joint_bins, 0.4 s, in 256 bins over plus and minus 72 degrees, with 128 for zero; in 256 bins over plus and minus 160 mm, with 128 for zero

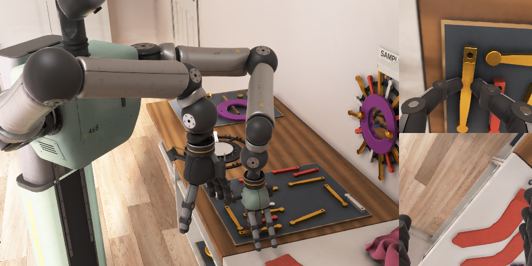R joints 126 20 -114 109 -69 28 87, 480 -74 269, 0 0 -100, 0 100 0, 126, tips 0 -75 145, 23 74 147, 0 74 147, -23 74 147. L joints 88 43 -111 111 -69 -10 115, 458 208 29, 2 -2 -100, -75 66 -2, 7, tips 0 15 144, 23 -94 136, 0 -10 146, -23 -95 135. Torso joints 705. Base. Camera 1048 -889 939, -52 74 -43, 83 56 -4

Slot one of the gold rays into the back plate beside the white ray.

128 128 128 128 128 128 128 255 128 128 128 128 128 128 128 128 128 128 128 128 135 143 131 143 120 130 136 0 128 128 128 128 135 132 128 128 128 128 133 131 128 128 128 128
